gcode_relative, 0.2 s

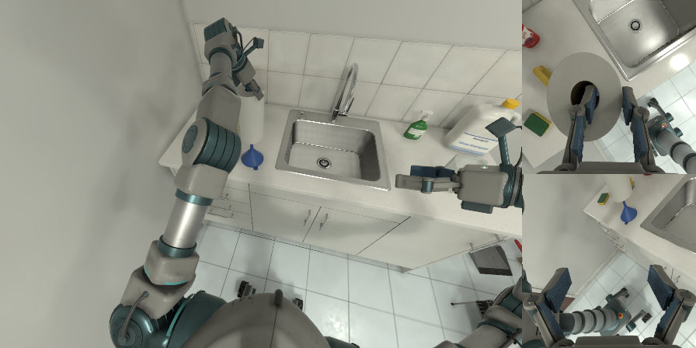R 399 -199 424, 34 78 -52, 72 -57 -39, 96. L 695 219 374, 41 -27 -87, -55 -84 0, 33. Base. Camera 80 20 755, 58 17 -80, 28 -96 0

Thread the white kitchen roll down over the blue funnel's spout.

T1 G91 G1 X-0.1 Y-1.5 Z-0.1
T2 G91 G1 X-0.1 Y-1.5 Z0.3 A0.0 B0.0 C0.0 S24.7
M100 (base) 0.3 -0.5 0.0
